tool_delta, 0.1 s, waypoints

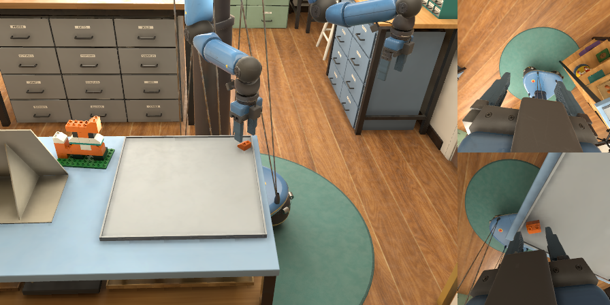R 69 778 1128, 0 100 0, -72 0 -69, 47. L 560 651 1330, 0 100 0, -74 0 -67, 94. Base. Camera 1698, 1 60 80, 100 -2 0

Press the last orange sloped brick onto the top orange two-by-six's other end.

R500500506 L500500500 B500500500
